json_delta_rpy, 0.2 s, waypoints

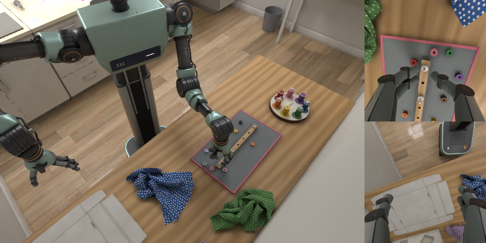R 415 -456 271, 0 0 -100, 0 100 0, 126, tips 0 -75 146, 12 74 147, -12 74 147. L 566 186 77, 7 3 -100, -91 -41 -8, 22, tips 0 20 146, 12 -19 146, -12 -19 146. Base. Camera 964 -183 1056, -55 25 -80, 45 89 -3

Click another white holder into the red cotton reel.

{"right": {"position": {"x": 0.1, "y": -0.1, "z": -0.1}, "rotation": {"roll": -0.1, "pitch": 0.0, "yaw": 0.0}}, "left": {"position": {"x": 0.7, "y": 0.5, "z": -12.8}, "grip": 0.17, "thumb": {"thumb_x": 0.0, "thumb_y": -0.5, "thumb_z": 0.0}, "index": {"index_x": 0.0, "index_y": 0.1, "index_z": -0.1}, "middle": {"middle_x": 0.0, "middle_y": 0.6, "middle_z": -0.1}}, "base": {"forward": 0.0, "left": 0.1, "turn_left": 0.0}}
